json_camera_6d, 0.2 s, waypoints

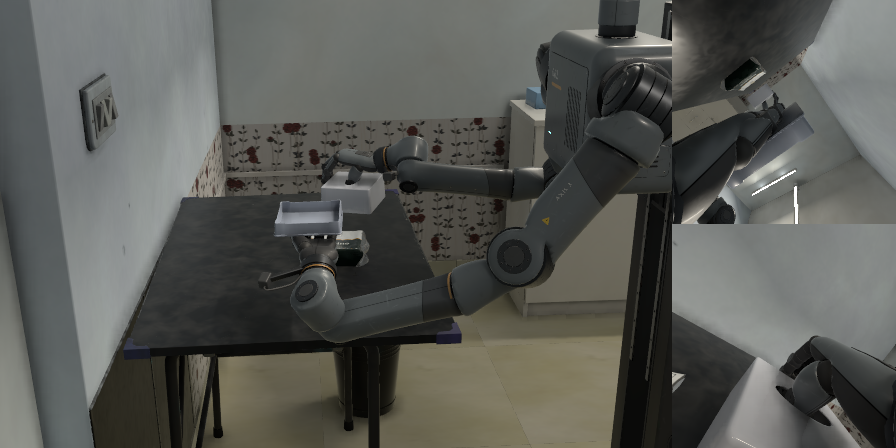R -13 -93 1976, -55 68 48, -75 -66 7, 2, tips 17 38 120, 24 55 124, 6 57 123, -14 61 120. L -49 -42 1491, -4 -99 15, -8 -15 -99, 25, tips 58 -103 74, 33 -140 100, 6 -150 106, -22 -144 97. Camera 691, -2 -94 -34
{"right": {"position": [-0.013, -0.093, 1.976], "rotation": [-0.360, 0.323, -0.875, -0.752, -0.655, 0.067], "gripper": 0.002, "thumb": [0.017, 0.038, 0.120], "index": [0.024, 0.055, 0.124], "middle": [0.006, 0.057, 0.123], "ring": [-0.014, 0.061, 0.120]}, "left": {"position": [-0.049, -0.042, 1.491], "rotation": [-0.996, 0.050, 0.070, -0.076, -0.149, -0.986], "gripper": 0.025, "thumb": [0.058, -0.103, 0.074], "index": [0.033, -0.140, 0.100], "middle": [0.006, -0.150, 0.106], "ring": [-0.022, -0.144, 0.097]}}

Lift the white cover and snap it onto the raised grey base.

{"right": {"position": [-0.013, -0.094, 1.975], "rotation": [-0.360, 0.323, -0.875, -0.754, -0.654, 0.069], "gripper": 0.000, "thumb": [0.019, 0.047, 0.117], "index": [0.023, 0.042, 0.118], "middle": [0.006, 0.055, 0.121], "ring": [-0.014, 0.061, 0.120]}, "left": {"position": [-0.049, -0.043, 1.491], "rotation": [-0.996, 0.049, 0.068, -0.075, -0.149, -0.986], "gripper": 0.025, "thumb": [0.057, -0.104, 0.075], "index": [0.033, -0.142, 0.097], "middle": [0.006, -0.153, 0.101], "ring": [-0.022, -0.144, 0.097]}}
